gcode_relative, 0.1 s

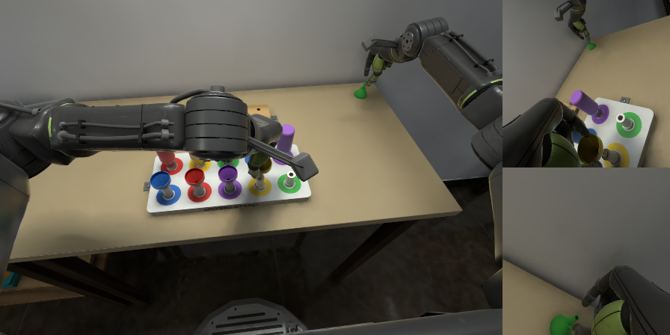R 716 -430 66, 15 -3 -99, 98 -13 15, 14, tips 15 27 125, 15 67 126, 6 44 74, -10 41 66, -21 39 59. L 387 -62 111, 8 1 -100, -82 57 -6, 22, tips 15 -21 124, 15 -70 125, 7 -45 63, -10 -43 56, -22 -41 51. Base. Camera 97 -10 485, 60 -6 -80, -10 -99 0

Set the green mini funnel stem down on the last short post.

T1 G91 G1 X-0.8 Y0.2 Z-6.1 A0.0 B0.0 C0.0 S6.3
T2 G91 G1 X1.0 Y0.0 Z-1.3 A0.0 B0.0 C0.0 S6.8
